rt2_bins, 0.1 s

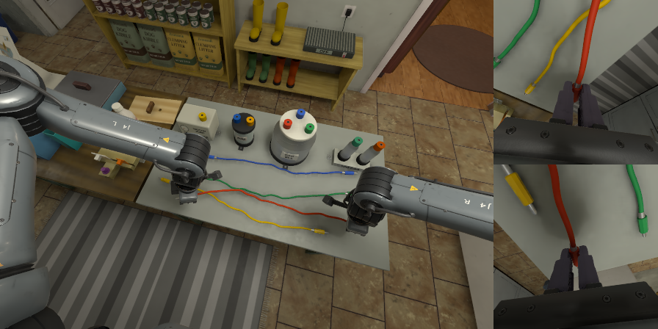R 402 -301 67, 2 -31 -95, 100 -8 5, 14. L 345 262 85, -11 28 -95, -90 -43 -3, 14. Base. Camera 219 15 732, 41 11 -91, 25 -97 0

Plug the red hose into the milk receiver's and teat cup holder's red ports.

0 134 126 140 140 118 118 255 136 119 141 117 119 133 255 128 128 128
